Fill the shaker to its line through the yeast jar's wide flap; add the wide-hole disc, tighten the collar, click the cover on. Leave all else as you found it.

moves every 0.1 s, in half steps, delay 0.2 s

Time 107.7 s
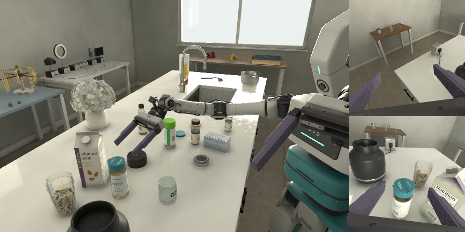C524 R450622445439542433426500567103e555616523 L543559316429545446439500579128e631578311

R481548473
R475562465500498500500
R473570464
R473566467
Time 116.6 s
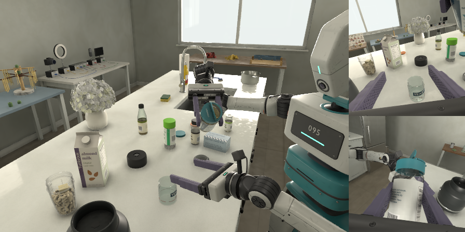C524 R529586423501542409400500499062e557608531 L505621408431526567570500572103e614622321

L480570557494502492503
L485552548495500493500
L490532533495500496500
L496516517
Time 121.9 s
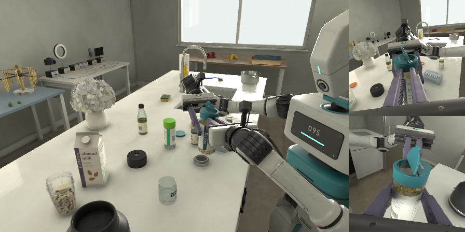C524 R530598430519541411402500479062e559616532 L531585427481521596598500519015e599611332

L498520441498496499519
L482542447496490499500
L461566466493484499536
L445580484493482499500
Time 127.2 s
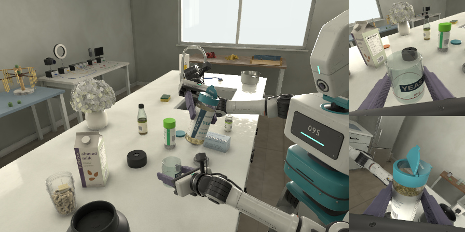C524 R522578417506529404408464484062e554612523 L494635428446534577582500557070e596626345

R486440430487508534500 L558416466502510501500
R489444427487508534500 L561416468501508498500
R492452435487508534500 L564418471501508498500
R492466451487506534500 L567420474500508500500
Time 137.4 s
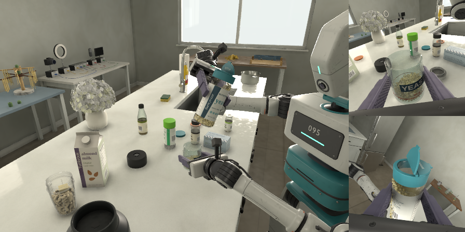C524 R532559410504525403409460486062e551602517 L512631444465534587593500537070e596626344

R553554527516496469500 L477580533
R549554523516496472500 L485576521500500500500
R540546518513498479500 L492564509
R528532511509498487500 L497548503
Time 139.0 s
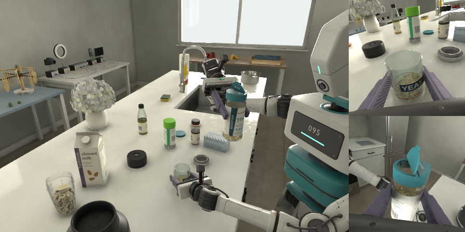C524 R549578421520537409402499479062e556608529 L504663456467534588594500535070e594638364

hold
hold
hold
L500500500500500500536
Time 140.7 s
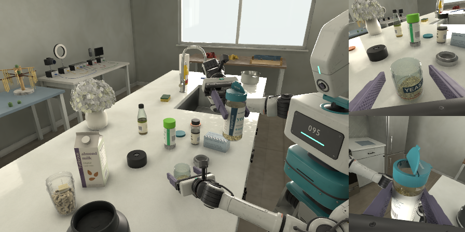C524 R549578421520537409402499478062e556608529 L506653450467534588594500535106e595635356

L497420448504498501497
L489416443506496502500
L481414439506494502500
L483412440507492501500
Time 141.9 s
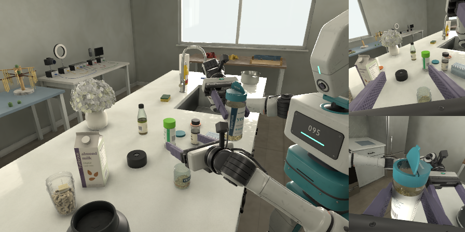C524 R549578421520537409402499479062e556608529 L507595415458523588590499544103e599612333

L552408479505502504496
L555410482507502504500
L560410486507504504500
L563414488506506502500
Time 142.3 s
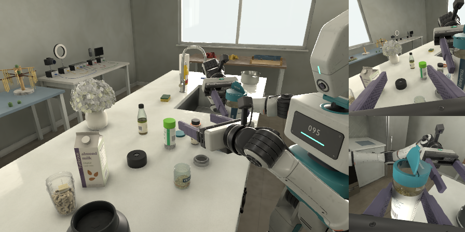C524 R549578421520537409402499478062e556608529 L517573409458519589590500543098e602605328

L562422492504506501500
L554438496503504503500
L541454498503504503500
L523472498
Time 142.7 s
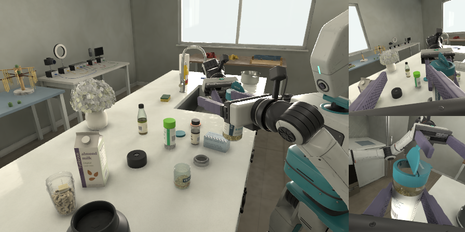C524 R549578421520537409402499478062e556608529 L531555406461514591592499540098e606598324

hold
L502500501
hold
hold
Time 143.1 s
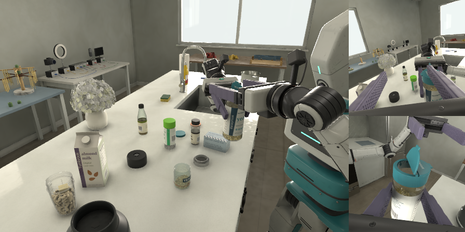C524 R549578421520537409402499479062e556608529 L536548406462513592592500538098e608595322

L494502510
L484506528
L474508546
L468510559
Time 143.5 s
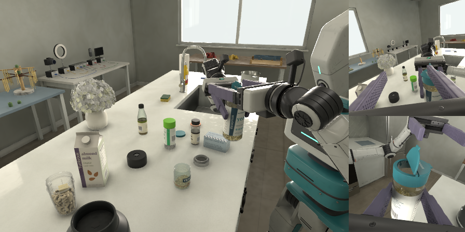C524 R550578421520537409402499479062e556608529 L536548407462512592592500538098e607595323

L475510557
L488510548
L507506532
L526502522
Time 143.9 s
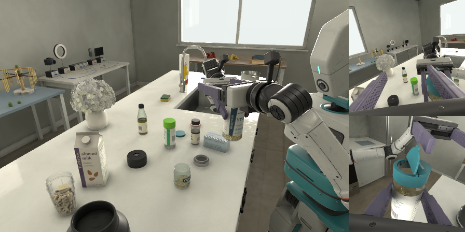C524 R549578421520537409402499479062e556608529 L530551420462513592593500538098e602595329

L535502514
L538502514
L535506512
L533512510
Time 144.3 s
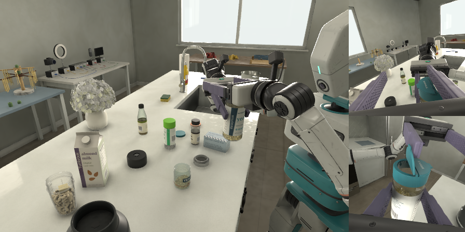C524 R549578421520537409402499478062e556608529 L535551424462512592592500538098e602595328

L526520507
L516524503
L507526501
L502528501
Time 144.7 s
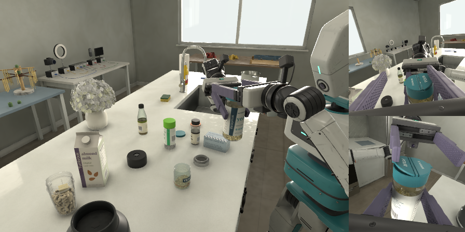C524 R549578421520537409402499478062e556608529 L542554426462512592592500539098e605597325

L502534501
L502538504
L502536504
hold
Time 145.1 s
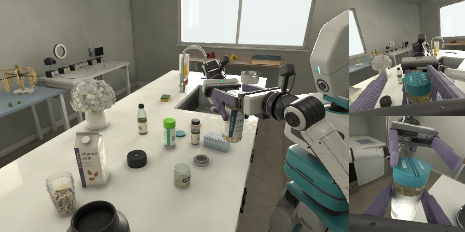C524 R549579421519538409402498478062e556609529 L542557426461509592592499539097e607601323

L500522503
L500512503
L500498503
L502484501
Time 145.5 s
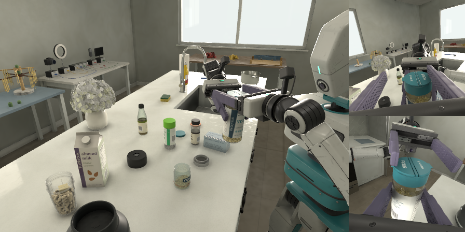C524 R550579420519538409402497478062e556609529 L542558426462508592592497539098e607602323

L501478498
R499504502503500497500 L503476497
L501480498
hold
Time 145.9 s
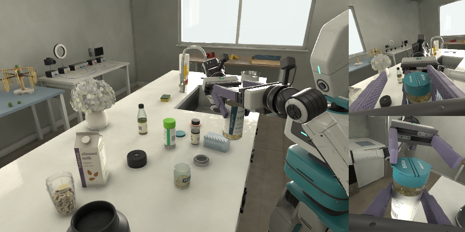C524 R549577421519537409402499479062e556608529 L543554426462512592592499538098e606598324

hold
hold
R497502500
R482508500500502500500
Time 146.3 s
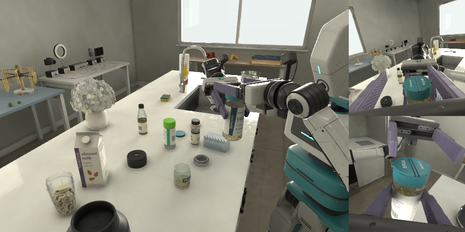C524 R549578421519537409402500479062e556608529 L543552426462513592592500538098e605596324

R459518499500506500500
R432528499500510500500 L500500500
R413534499500512500500
R402538500500514500500
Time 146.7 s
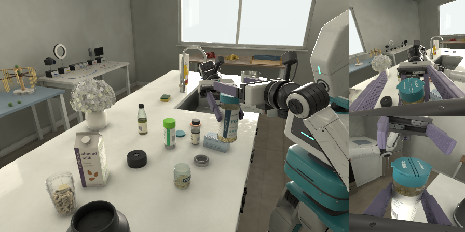C524 R543580421517537409402500482062e556609528 L543552426462512592592500538098e605596324

R398542502500518500500
R398544502500518500500
R398544502502518501500
R397544504502520501500
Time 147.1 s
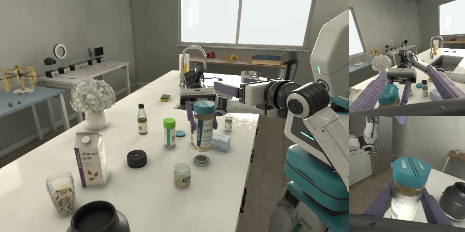C524 R521589421507537407400500493062e556612526 L543552426462512592592500538098e605596324

R398544505499520502500
R398546505499520502500
R398546508500522500500
R400546509500524500500
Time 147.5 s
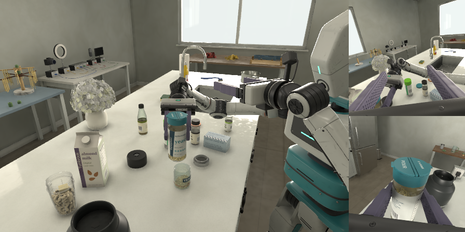C524 R498600422494537407400500506062e554614522 L543552426462513592592500538098e606596324

R399548511502526501500
R400552512502526501500
R400552515500528500500
R402554519500530500500
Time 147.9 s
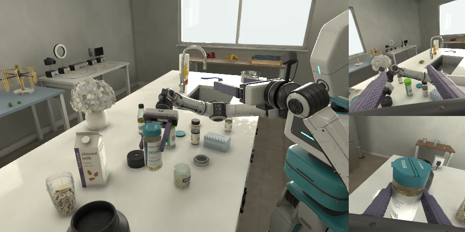C524 R476611424478538410403500524062e552615517 L543552426462513592592500538098e606596324

R404556520499532502500
R407560523499536502500
R415564525500536500500
R432570521500530500500
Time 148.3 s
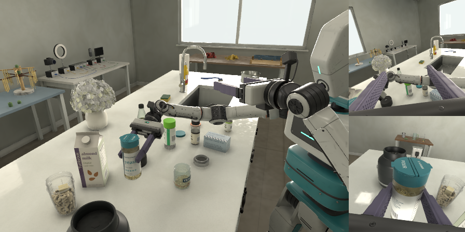C524 R455624428459537417411500545062e551617510 L543552426462513592592500538098e605596324

R452576516500522500500
R474570509500512500500
R489556504
R497538500500502500500
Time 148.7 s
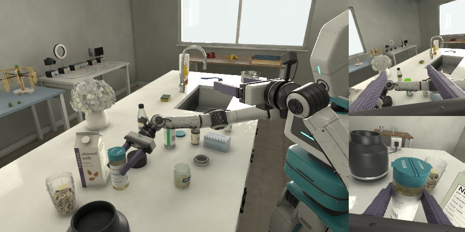C524 R441640432443538427421500561062e551621505 L543552426462513592592500538098e606596324

R500526500
R500512500
R500502500
hold
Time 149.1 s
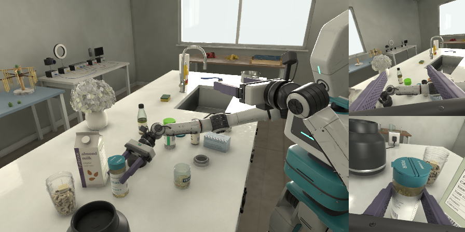C524 R441649433442538428422500562062e552624502 L543552426462512592592500538098e605596324

hold
hold
hold
R500498500499500502540
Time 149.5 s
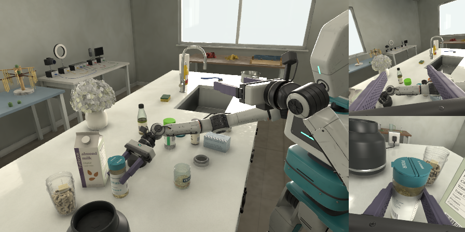C524 R441649433442538428422500562062e552624502 L543552426462512592592500538098e605596324

hold
hold
hold
hold
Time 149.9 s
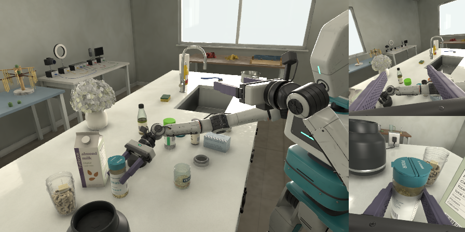C524 R440648433442537427422500562064e552624502 L543552426462512592592500538098e605596324

hold
R502500501
R506484508
R511464515
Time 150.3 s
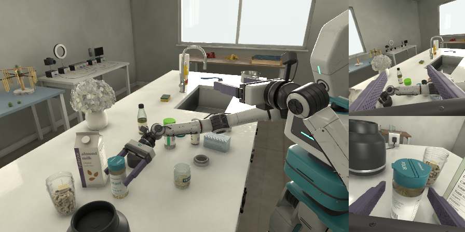C524 R441648433442537427422500562102e552624502 L543552426462512592592500538098e605596324

R519442521
R522428527
R523422528
R525420529
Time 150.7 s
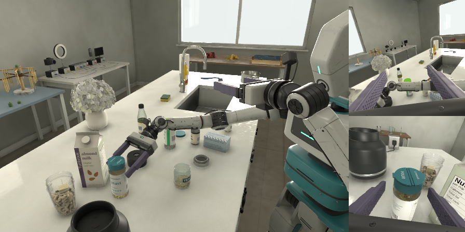C524 R444639436442537427422500562102e553623509 L543552426462512592592500538098e605596324

R528424535501502498500
R533432544503506497500
R543444558507512495500
R552456571508520494500
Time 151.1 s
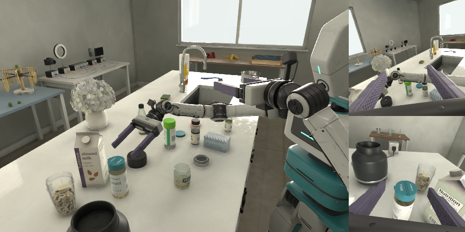C524 R449622444441538429423500564102e554618521 L543552426462512592592500538098e605596324

R557466581508524491500
R559476585508526488500
R559482588508528488500
R561484589509528487500
